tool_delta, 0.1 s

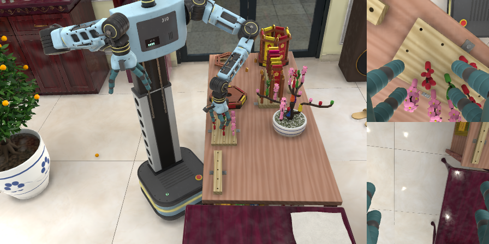R -249 628 969, 0 100 0, 100 0 4, 112, tips 19 -66 131, 19 66 131, -19 66 131, -19 -66 131. L 84 1077 1267, 0 100 0, -49 0 87, 50, tips 18 33 131, 19 -33 131, -19 -33 131, -19 33 131. Base. Camera 1197, -6 64 77, 100 9 0

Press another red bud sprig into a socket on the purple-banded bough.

R500500500r500500500 L499500501500500500501i500500500m500500500r500500500 B500500500
